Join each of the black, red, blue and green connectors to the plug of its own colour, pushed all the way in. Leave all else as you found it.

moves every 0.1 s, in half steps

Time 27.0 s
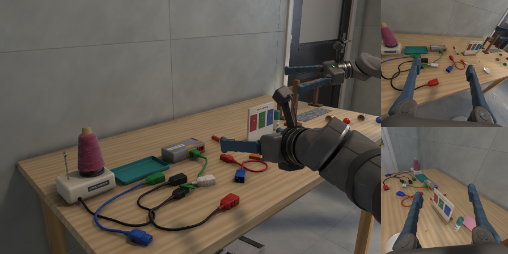C519 R588554537401516500495469595124e729545505 L533565419470528591595497531124e568538278

R500500500500500500460 L500500500500500500460
R493502495506496503460 L498500501500498493460
R480502486514492508460 L498500504502496480460
R468510477522488510500 L496502505502494468500
R461518469531486510500 L494506506503494461460
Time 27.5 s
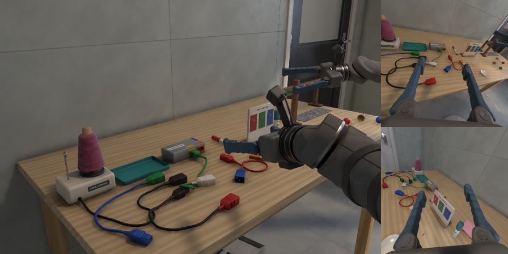C519 R585555534401512496492461592092e726550503 L533565420472530591593486534089e566537278

R459528461539486507460 L495510507503492457460
R460534459543488503460 L493512508502492455464
R461536458544490500500 L496514509501490453500
R463538457544490495500 L495516507499490454500
R464538458544492493500 L496518509498490453500
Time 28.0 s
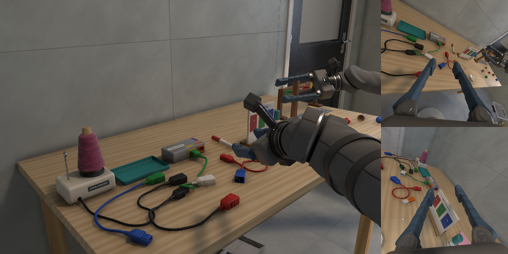C519 R576563525401513491485434574045e719560501 L532568421477538589581456539047e562535281

R465538460545492490500 L493518508496488454500
R468538461544492488500e481492527 L494518510496488454500
R469536463543492487500e478500522 L496518509494488455500
R469534463542492485500 L495518507494486457500
R470534464543492482500 L495518507493486456500
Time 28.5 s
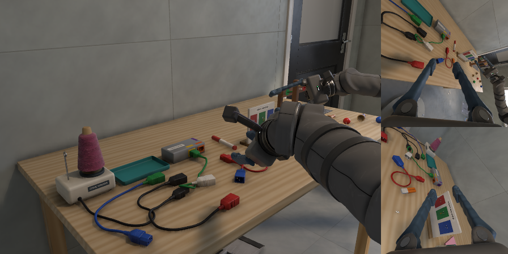C519 R569571517403525492474416548044e714560506 L531572423483548586558434548047e557535285

R468532465542492480500 L495520507493486456500
R469532467542492480500 L493520508491486457500e482510524
R469532470541492479500 L493520508489484458500
R469532470541492479500 L495520507489484458500
R469530470540492477500 L493520508489482458500
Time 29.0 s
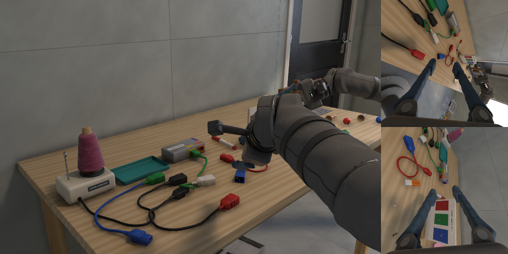C519 R562578510409541496459411519044e704567505 L529576425491558581528423558047e553537290

R470528471537492476500 L494522506488482459500
R470528471537490476500 L492522507486482460500
R468528472536490474500 L493522504483482459500
R468528472537488472500 L491520505483482459500
R469526474537488472500 L491520505484480461500
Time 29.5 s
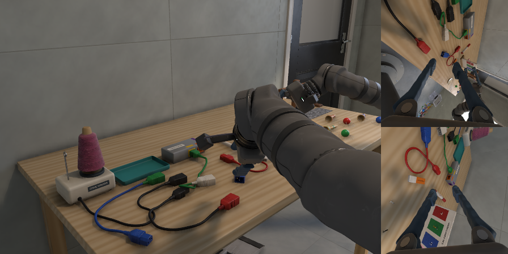C519 R555584504418557503443418491044e690571508 L528581426500568574496426568047e548537296

R470524476534488471500 L493522504482480462500
R470524476534488471500 L492524502481480463500
R467524475533488469500 L490522503479480464500
R465524476533488469500 L489524502479480464500
R466522478532486468500 L489522502477478465500
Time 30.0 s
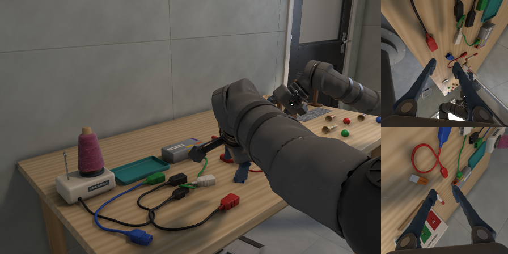C519 R548589499431572513429438467044e670574509 L526586427509576564467442574047e543537304

R466520478530486469500 L488524500477478465500
R466520478529486467500 L488524500475478466500
R465522479529488467500 L487524498474478467500
R464520482528488465500 L487524498473478469500
R464520482527488463500 L486524496471478470500
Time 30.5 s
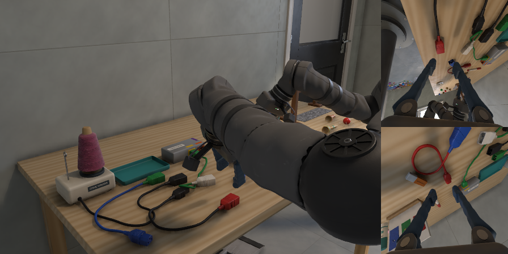C519 R541594495449583524421466449044e648574505 L523591427520584551443467575047e537535313

R464518482526486464500 L485526495471480470500
R464520482524486465500 L484528493470480471500
R465520483522488466500 L483530491471482473500
R467520487521490469500e421482463 L485532490473482477500
R475516489516492477500 L489528493479488484500
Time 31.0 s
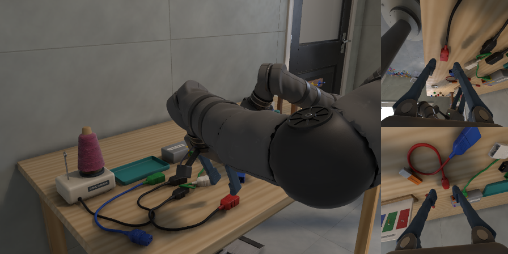C519 R533598491468588535421495439044e628572497 L520597425531588537429496570047e533533324

R485510495 L493516495488492491500
hold
hold
R500500500500500500500
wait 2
R500504500 L501504502
R496524505 L505524504
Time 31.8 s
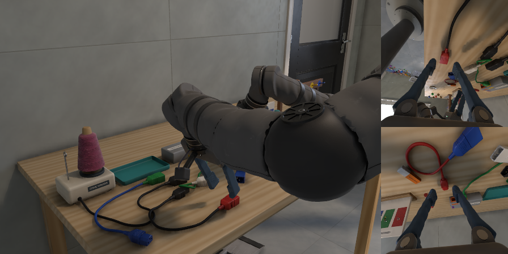C519 R532599491471588537422500438044e624571495 L520599425532588534427500568047e532533326

R493548508 L509548508
R491558512 L510560510
R493556511 L510556510
R493542508 L507542508
R496528505 L506528506
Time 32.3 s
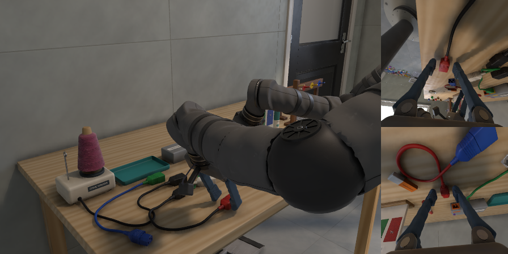C519 R530609493471588537422500438044e626571497 L521609426533588534427501568047e534538329

L502514503
hold
R500502500
R500502500500500500460 L500502500500500500460
R500500500500500500460 L500500500500500500460
R500500500500500500460 L500500500500500500460
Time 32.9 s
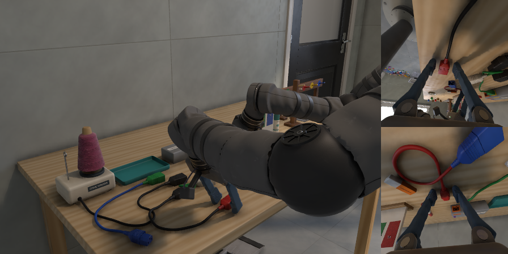C519 R530611493471588537422500438044e626571497 L522611427532588534427500568047e534539329

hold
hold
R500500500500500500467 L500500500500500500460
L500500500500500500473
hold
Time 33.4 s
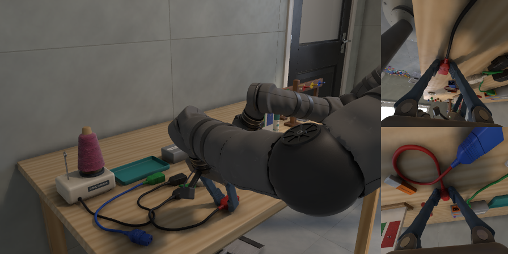C519 R530611493471588537422500438023e626571497 L522611427532588534427500568026e534539329

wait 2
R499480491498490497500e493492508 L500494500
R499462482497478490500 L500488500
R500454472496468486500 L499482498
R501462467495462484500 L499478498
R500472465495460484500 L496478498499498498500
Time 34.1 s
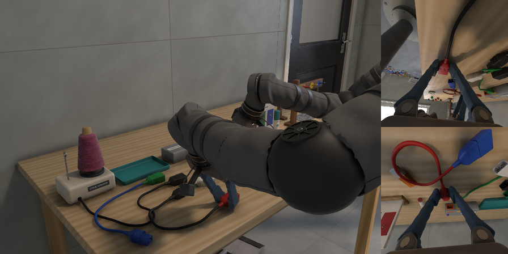C519 R530605489471591531433503426023e624569499 L522609427532588534427500568026e534538329

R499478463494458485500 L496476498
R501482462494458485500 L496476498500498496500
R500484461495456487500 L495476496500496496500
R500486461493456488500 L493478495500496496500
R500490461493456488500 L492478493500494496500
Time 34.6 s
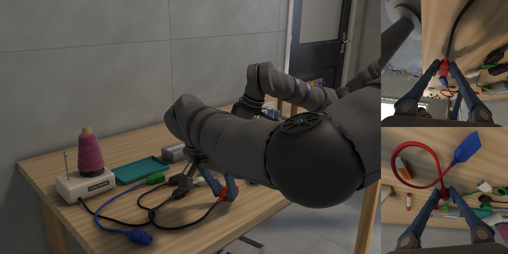C519 R530601482472594519457506410023e621566500 L521604426533588534426502567026e533535328

R500490461492456491500 L492480493500494496500
R500492461493454492500 L491482492500492496500
R499492459492454493500 L489486493500492496500
R500494461493454495500 L489488493500492496500
R497494460493454495500 L489492493498492497500
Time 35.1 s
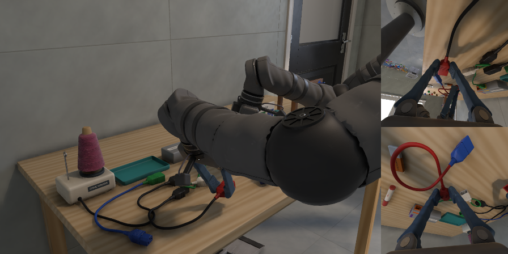C519 R530599472475597504493502400023e619564501 L519600425535587536422505563026e532534326

R497494460494454497500 L490494494498492497500
R499494459492456498500 L492496493499492498500
R499496459490456499500 L492498493501492497500
R499498459491456501500 L492500493502492499500
R496498458492454502500 L491502496502490499500
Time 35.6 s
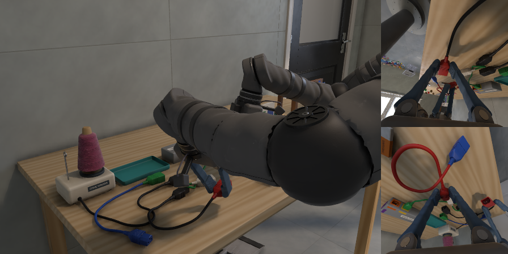C519 R530598465477597492523497403023e618563501 L517599423534586538419507558026e533533325

R496498458492454502500 L492504498500490500500
R495498456491454505500 L495504499500492500500
R495500456491456505500 L496506500500492500500
R495502456491456508500e495510480 L498506504501494502500
R495504456491456508500 L501506509501494502500
